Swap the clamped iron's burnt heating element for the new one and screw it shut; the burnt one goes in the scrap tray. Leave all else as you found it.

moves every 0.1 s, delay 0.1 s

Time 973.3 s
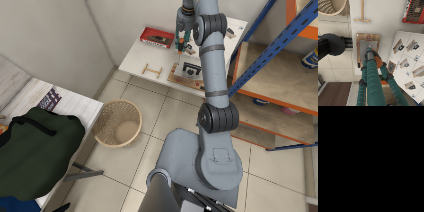C566 R534644410500600500456500590038e541575351

hold
hold
hold
R504509497
R506518495
R505515497
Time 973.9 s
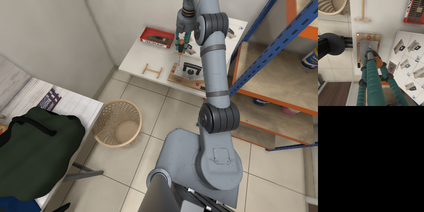C566 R535647409500600500456500590038e542574351

R501508499
R499506500
R499506500500504499500
R501504500500525500500e496499501
R502503501500547500500
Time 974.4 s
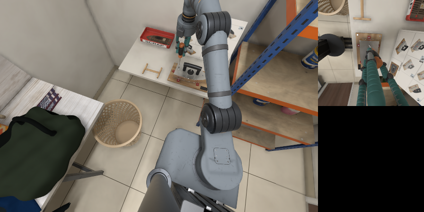C566 R535652409500600500462500593038e543573351

R501503501499558499500
R500503500499560499500
R501503499500560499500
R502503499500560500500
R501503499499560500500
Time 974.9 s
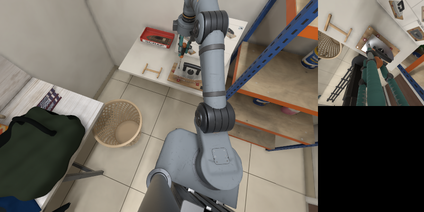C566 R536652409500600501571499570038e540572350

R501503499499560500500
R500503499499560500500
R500503498500561500500
R499503498500561500500
R499503499499560500500e492507500
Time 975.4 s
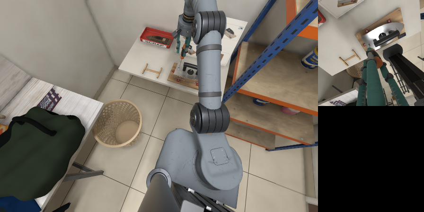C566 R536652409501600501594500466038e538572350

R499503499499560500500
R498503499500560500500
R498503499500560500500
R498503499500560501500
R498503500500560501500
